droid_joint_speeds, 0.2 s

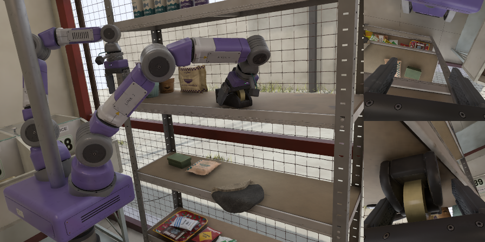R joints 35 25 -7 59 29 93 -104, 456 -432 1127, 31 59 -74, -88 47 0, 94. L joints -45 11 2 96 -14 87 50, 297 -11 1178, 0 0 -100, 0 100 0, 94. Torso joints 188. Camera -467 -963 1345, 74 62 -26, 62 -78 -11

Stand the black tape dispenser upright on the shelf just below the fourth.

[0.00, 0.00, 0.00, -0.01, 0.00, 0.00, 0.00, 0.43, 0.00, 0.00, 0.00, 0.00, 0.00, 0.00, 0.00, 0.00, 0.000]
